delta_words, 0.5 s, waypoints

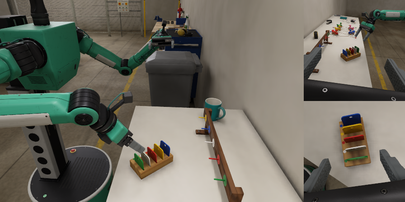R -61 401 482, 49 80 35, 58 0 -82, 85. L 49 227 1046, -9 7 -99, -99 6 9, 110. Camera 550, 0 47 88, 100 0 0

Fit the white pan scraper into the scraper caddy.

R left 4 up 8 near 4 tipaway 0 L right 1 tipaway 0
